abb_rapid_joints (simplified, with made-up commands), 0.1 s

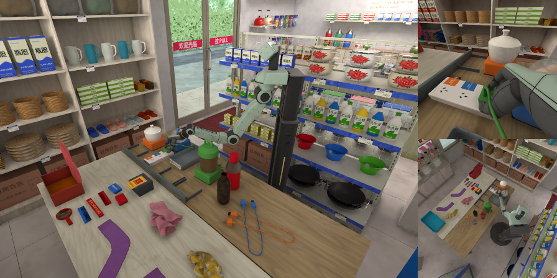R joints -9 25 86 -11 -63 61, 800 114 62, 37 42 -83, 77 -64 2, 13, tips 21 34 148, 21 79 149, 8 54 76, -14 52 68. Torso joints 569. Base. Camera 280 1626 1043, 11 -86 -49, -99 -11 -1
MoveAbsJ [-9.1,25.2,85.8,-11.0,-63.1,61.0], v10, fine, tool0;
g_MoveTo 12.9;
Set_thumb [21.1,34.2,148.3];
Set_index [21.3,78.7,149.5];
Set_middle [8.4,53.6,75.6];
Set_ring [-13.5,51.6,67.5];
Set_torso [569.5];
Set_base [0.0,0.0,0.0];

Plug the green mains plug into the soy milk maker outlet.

MoveAbsJ [-9.1,25.0,84.1,-11.3,-61.8,61.4], v80, fine, tool0;
g_MoveTo 0.0;
Set_thumb [23.2,59.4,140.2];
Set_index [24.6,54.6,141.3];
Set_middle [8.4,53.6,75.5];
Set_ring [-13.5,51.7,67.5];
Set_base [0.1,0.0,0.0];
